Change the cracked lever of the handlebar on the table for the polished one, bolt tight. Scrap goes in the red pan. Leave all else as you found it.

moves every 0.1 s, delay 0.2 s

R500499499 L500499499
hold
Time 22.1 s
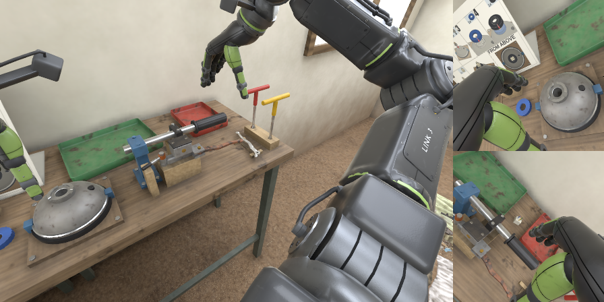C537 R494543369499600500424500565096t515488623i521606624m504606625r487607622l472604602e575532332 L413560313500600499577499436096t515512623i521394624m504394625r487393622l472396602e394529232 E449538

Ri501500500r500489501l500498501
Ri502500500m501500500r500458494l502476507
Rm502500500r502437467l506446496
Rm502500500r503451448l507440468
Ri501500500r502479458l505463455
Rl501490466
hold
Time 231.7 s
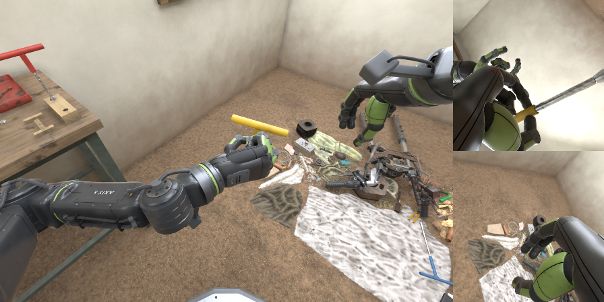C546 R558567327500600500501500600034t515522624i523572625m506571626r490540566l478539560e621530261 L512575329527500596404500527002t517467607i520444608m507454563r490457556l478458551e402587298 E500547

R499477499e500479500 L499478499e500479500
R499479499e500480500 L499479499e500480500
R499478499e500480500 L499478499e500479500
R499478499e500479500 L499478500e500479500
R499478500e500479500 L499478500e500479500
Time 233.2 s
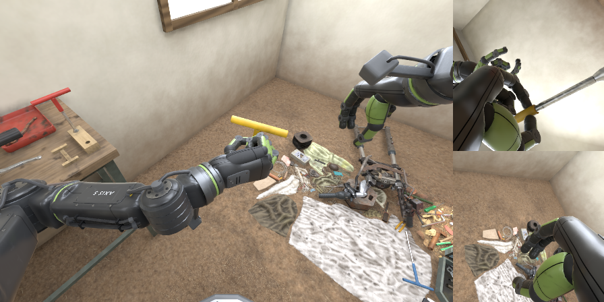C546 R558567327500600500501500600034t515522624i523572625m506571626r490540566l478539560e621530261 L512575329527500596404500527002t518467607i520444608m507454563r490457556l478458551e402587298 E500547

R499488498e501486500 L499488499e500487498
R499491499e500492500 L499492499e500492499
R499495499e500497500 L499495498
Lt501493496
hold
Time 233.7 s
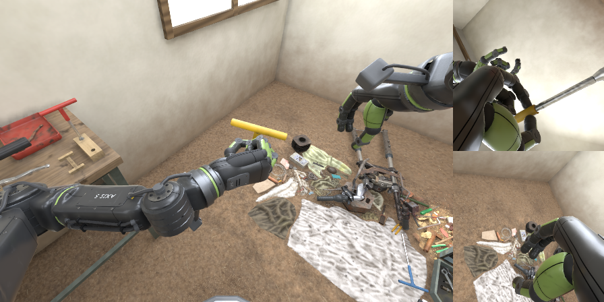C546 R558569327500600500501500600034t515522624i523572625m506571626r490540566l478539560e622531261 L512577329527500596404500527002t518467607i520444608m507454563r490457556l478458551e402589297 E500547

L499498499
hold
hold
B502501503
B506505511
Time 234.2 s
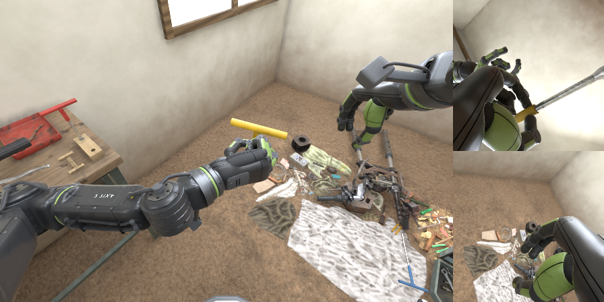C546 R558569327500600500501500600034t515522624i523572625m506571626r490540566l478539560e622531261 L512577329527500596404500527002t518467607i520444608m507454563r490457556l478458551e402589297 E500547

B511510521
B517515532
B523520542
B527525551
B531529558
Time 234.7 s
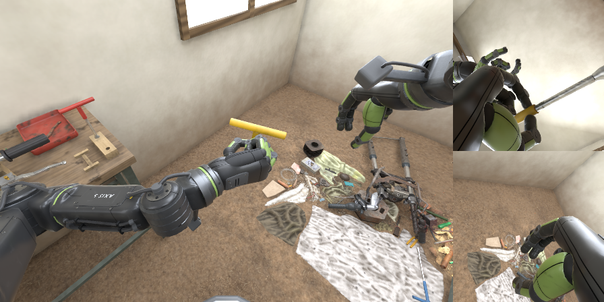C546 R557569327500600501501499600034t515522624i523572625m506571626r490540566l478539560e620531262 L511577330527500596404500527002t518467607i520444608m507454563r490457556l478458551e400589297 E500547

B534532565
B537535571
B539538576
B541540579
B541541581
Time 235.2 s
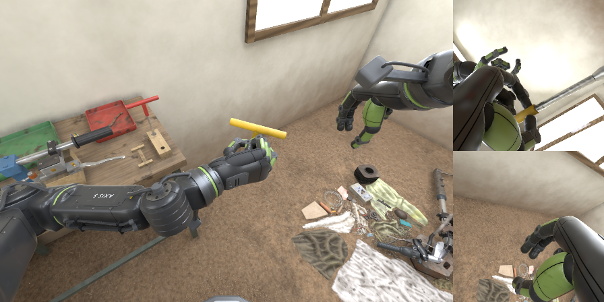C546 R557569327500600500501500600034t515522624i523572625m506571626r490540566l478539560e621531261 L511577329527500596404500527002t518467607i520444608m507454563r490457556l478458551e401589297 E500547

B541541580
B541540579
B539537576
B537535572
B534533566
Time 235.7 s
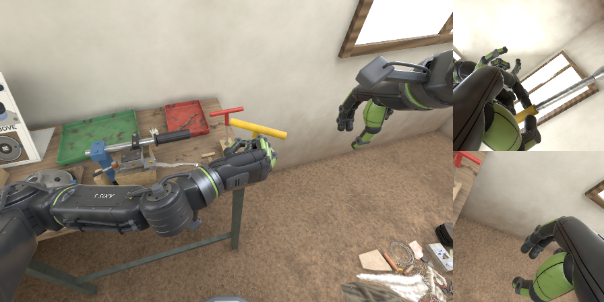C547 R558569327500600500501500600034t515522624i523572625m506571626r490540566l478539560e622531260 L512577329527500596404500527002t518467607i520444608m507454563r490457556l478458551e402589296 E500547

B530529558
Lt502493496i500507496 B526525550
B522520542
B518515533
B512510522
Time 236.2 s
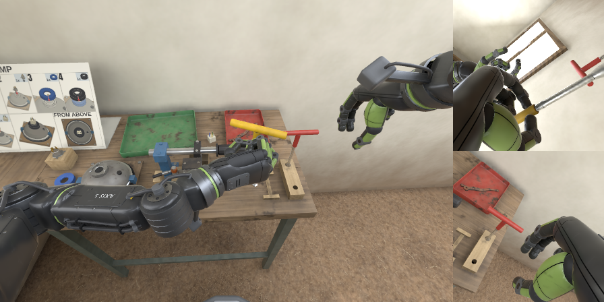C547 R558569326500600500501500600034t515522624i523572625m506571626r490540566l478539560e622531260 L512577329527500596404501527002t519467607i519444608m507454563r490457556l478458551e403589296 E500547

B506505511
hold
hold
hold
hold
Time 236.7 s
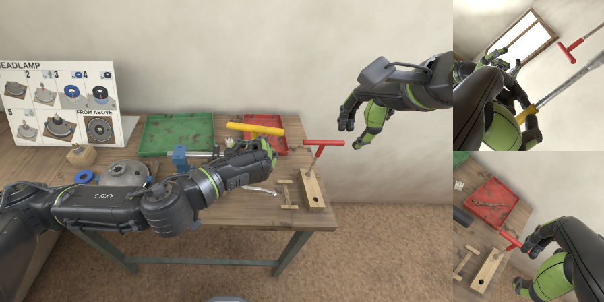C546 R558569327500600500501500600034t515522624i523572625m506571626r490540566l478539560e621531261 L512577329527500596404500527002t520467606i519444608m507454563r490457556l478458551e402589297 E500547

hold
hold
hold
hold
R490493499500502500500t500501500i500499500m500499500 L501501501500500501500
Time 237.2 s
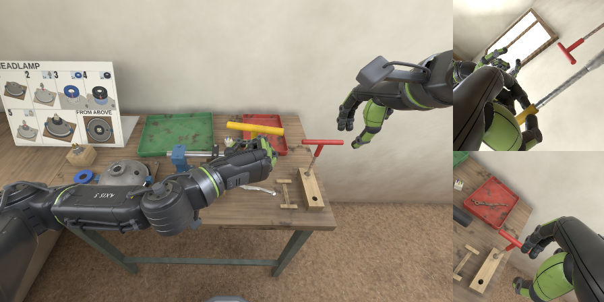C547 R558569327500600500501500600034t515522624i523572625m506571626r490540566l478539560e622531261 L512577329527500596404500527002t520467606i519444608m507454563r490457556l478458551e402589297 E500547

R480486501500504500500t500509498i500496499m500495498r500500499l501500499 L503503503500500502500t499494496
R469480503500507500500t500503500i500496500m500497500r499500500l501500500 L505505506501500503500
R462477503500508500500t500509498i500496499m500495498r500500499l500500499 L506506507501500504500
R459479503500509500500t500498501i500499501m500500501r500500501l500500501e465464528 L507506507501500504500
R458484503500509500500t500507498i500497499m500497499r500500499l500500499e462466526 L506505505500500504500
